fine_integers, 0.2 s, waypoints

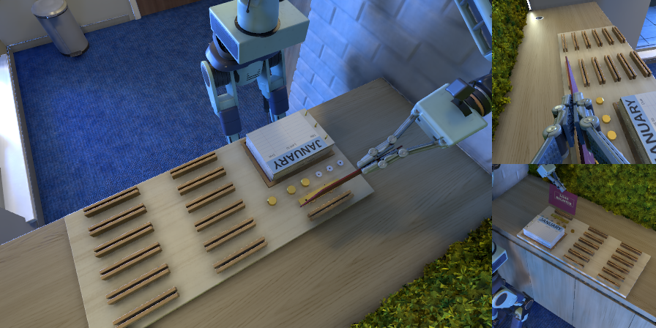R 624 -100 248, -8 -83 -55, -99 0 14, 2. Base. Camera 716 -445 687, -41 26 -87, 49 87 3
62397,-9975,24778,16521,-15297,7406,166,0,0,0

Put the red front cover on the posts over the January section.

61035,-10355,25778,16589,-14189,5897,0,-64,-19,0
